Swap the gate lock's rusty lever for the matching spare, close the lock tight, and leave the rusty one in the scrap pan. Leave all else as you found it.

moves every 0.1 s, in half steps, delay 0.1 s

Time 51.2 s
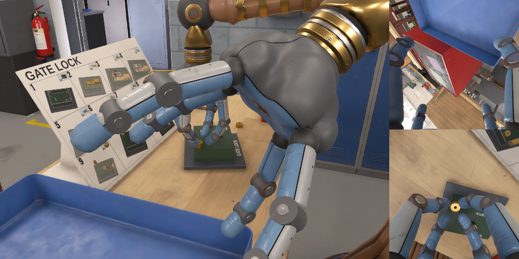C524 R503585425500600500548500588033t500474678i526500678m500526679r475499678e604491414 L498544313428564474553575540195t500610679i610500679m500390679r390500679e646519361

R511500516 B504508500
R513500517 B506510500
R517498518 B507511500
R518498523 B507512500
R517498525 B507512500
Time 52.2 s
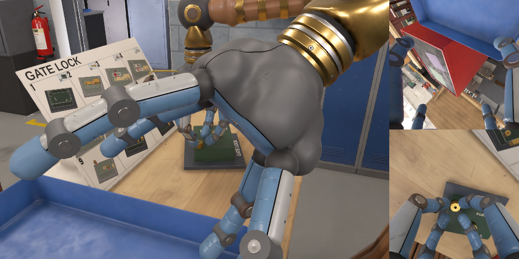C524 R502585425500600500548500588033t500474678i526500678m500526679r475499678e603495407 L491544304428564474553575540195t500610679i610500679m500390679r390500679e640519352

R503498503
hold
hold
hold
R502498501500506500500
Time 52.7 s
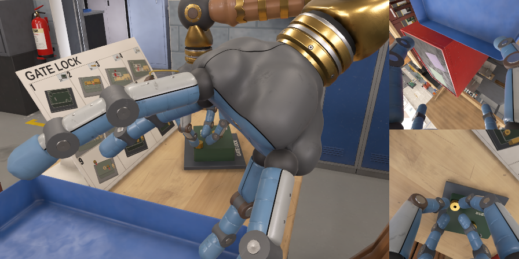C524 R503585425500600500548500588033t500474678i526500678m500526679r475499678e603495407 L491544304428564474553575540195t500610679i610500679m500390679r390500679e640519352

R502498501500514500500
R501498503500524500500
R501500503500530500500
R501500503500534500500
R501498503500536500500
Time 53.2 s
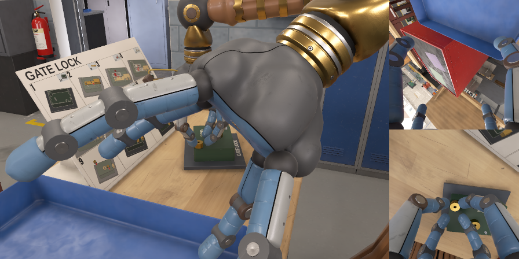C524 R502585425500600500564500577033t500474678i526500678m500526679r475499678e602491404 L491544303428564474553575540195t500610679i610500679m500390679r390500679e640519352

R501498503502536501500
R499498502502536501500
R502498501500538500500e491488490
R502498501500536500500
R502498501500532500500
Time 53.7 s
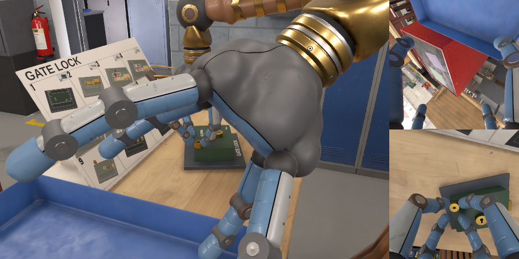C524 R502585425500600500587500549033t500474678i526500678m500526679r475499678e600488400 L491545303428564474553575540195t500610679i610500679m500390679r390500679e640519352

R501498503500528500500
R501502503502518501500
R502506501500510500500
R502512501
R501516503
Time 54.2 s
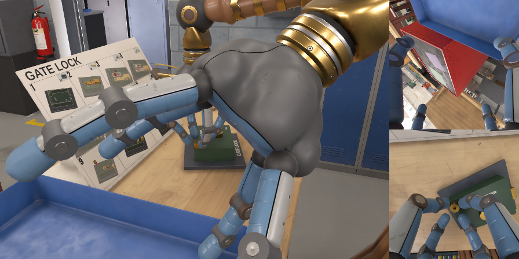C524 R502586425501600500595500532033t500474678i526500678m500526679r475499678e598486399 L491544303428564474553575540195t500610679i610500679m500390679r390500679e640519352

R501510503
hold
R504500501t500502500i499500500m500498500r502501500
Rt500504500i496500500m500496500r504501500
Rt500504500
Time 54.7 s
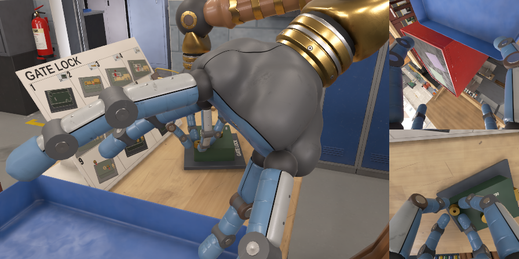C524 R502588425501600500595499532030t500475679i525500678m500525678r475500678e598486399 L491544304428564474553575540195t500610679i610500679m500390679r390500679e640519352

Rt500504500i496500500m500496500r504500500
Rt500504500i496500500m500496500r504500500
hold
Rt500503499i496500498m500496498r504500498
Rt500507496i490500494m500490494r510500494
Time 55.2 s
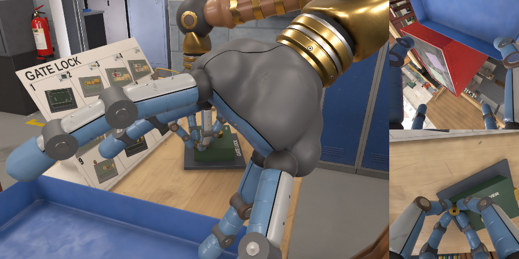C524 R502588425501600500595500532020t500481679i520500678m500520679r481500679e598486399 L491544304428564474553575540195t500610679i610500679m500390679r390500679e640519352

Rt500511494i484500491m500484491r516500491
Rt500506496i491500495m500491495r509500495
hold
Rt500506496i491500495
Ri490500495m500491495
Rt500507496r509500495
Rm500490495
R502498501499492502500i489500494
R502498501499454502500t500508496m500489494r510500494
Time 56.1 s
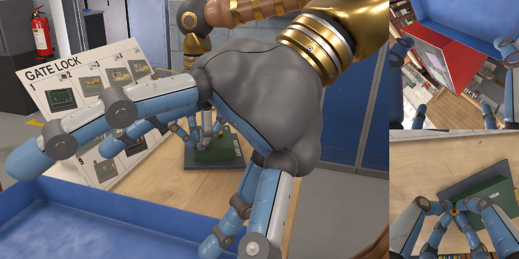C524 R502588425500600500594500533017t500482677i519500677m500518677r483500677e598486400 L491544304428564474553575540195t500610679i610500679m500390679r390500679e640519352

R502498501500414500500i488499494m501489494r511500494
R502498501500396500500t500509495i486498492m502487492r512501493e517542544
R501498503500394500500m501486492r513500493
R501498503498394499500
R502498501497392501500e511538550
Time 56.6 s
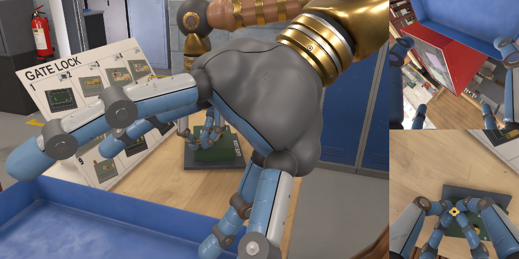C524 R502588425501600501538499593016t500482677i518500677m500518677r483500677e603497410 L491544304428564474553575540195t500610679i610500679m500390679r390500679e640519352

R502496501497392501500
R502496501498394499500e506532551
R500498500498396499500
R502498501497396501500
R502498501497400501500
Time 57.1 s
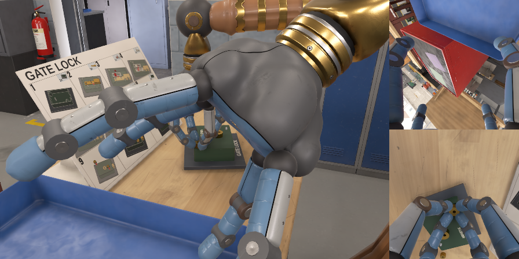C524 R502588425500600501441500581016t500482677i518500677m499518677r482500677e606505424 L491544304428564474553575540195t500610679i610500679m500390679r390500679e640519352

R502498501498404499500e496508518
R502498501500406500500e495500503
R502498501500406500500e496498499
R502498501498406499500e496498499
R502498501498408499500e497498497
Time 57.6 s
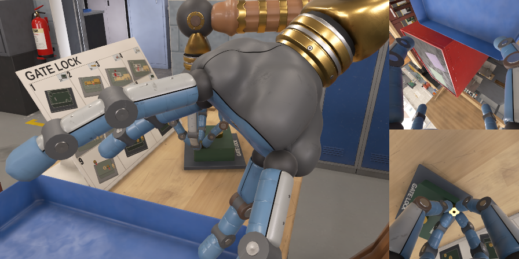C524 R502588425500600501400500501016t500482677i518500677m499518677r482500677e606507426 L491544303428564474553575540195t500610679i610500679m500390679r390500679e640519352

R503498499500408500500e497498497
R503498499500406500500e497498497
R502498501500406500500e497496497
R502498501500408500500e497496497
R504498501500408500500e497498497
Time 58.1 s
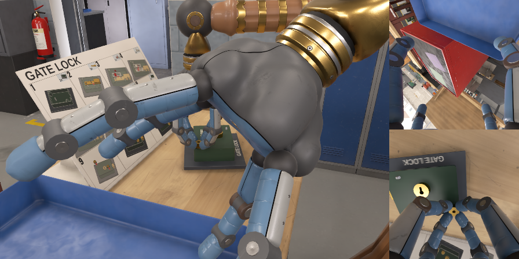C524 R502588425500600500437500422016t500482677i518499677m500517677r482500677e606507426 L491544304428564474553575540195t500610679i610500679m500390679r390500679e640519352

R504498501500406500500t500510495i487499493m502488493r513501493e498498499
R504498501500406500500e496498499
R504498501498408499500e497498497
R504498501498408499500e497498497
R502498501500406500500e497498497
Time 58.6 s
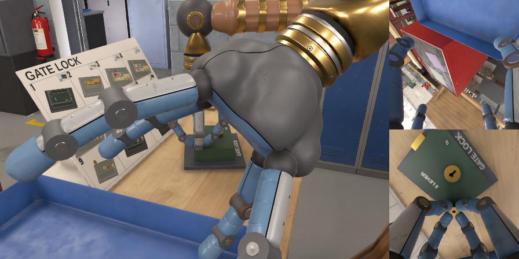C524 R502588425500600500522500402016t500482678i518499677m500517677r483500677e606507426 L491545304428564474553575540195t500610679i610500679m500390679r390500679e640519352

R502498501500406500500e497498497
R504498501500408500500e497498497
R504498501500408500500e499496497
R501498503500418500500e499496497
R501498503499454502500
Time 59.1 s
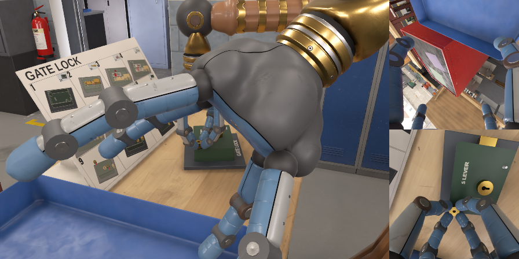C524 R502588425500600500589500455016t500482678i519499677m501517677r483500677e606507426 L491544303428564474553575540195t500610679i610500679m500390679r390500679e640519352

hold
hold
R502496501t500509495i487500493m500488494r511499494
R502496501500500500500t500504498i494500497m500495497r505500497
R502494501t500499500i501500500m500501500r499500500
R504490501500508500500
